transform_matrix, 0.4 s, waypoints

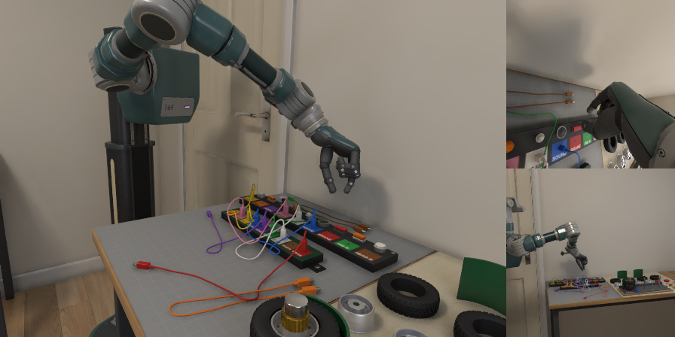R 628 -16 104, 17 -26 -95, 86 51 1, 7, tips 15 31 124, 15 62 125, 7 44 74, -10 40 66, -21 39 59. Base. Camera 810 -708 293, -50 84 -21, 86 52 3
matrix: -0.481 0.861 0.166 0.628 0.820 0.509 -0.262 -0.016 -0.310 0.010 -0.951 0.104; gripper: 0.007; thumb: 0.015 0.031 0.124; index: 0.015 0.062 0.125; middle: 0.007 0.044 0.074; ring: -0.010 0.040 0.066; little: -0.021 0.039 0.059
base: 0.000 0.000 0.000

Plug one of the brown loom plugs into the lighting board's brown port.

matrix: -0.651 0.671 0.355 0.642 0.590 0.742 -0.319 0.001 -0.478 0.001 -0.879 0.101
